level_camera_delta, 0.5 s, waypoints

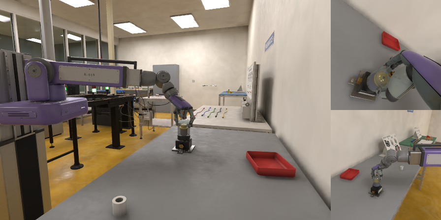R 85 190 867, -1 100 -1, 82 1 -57, 50, tips 14 14 122, 24 79 123, 6 79 123, -8 29 64, -17 31 56. Base. Camera 312, 0 14 99, 100 1 0

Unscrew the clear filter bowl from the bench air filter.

R500500499502375499486t501523495i499488499m500486497r500500499l501500501 B500500500
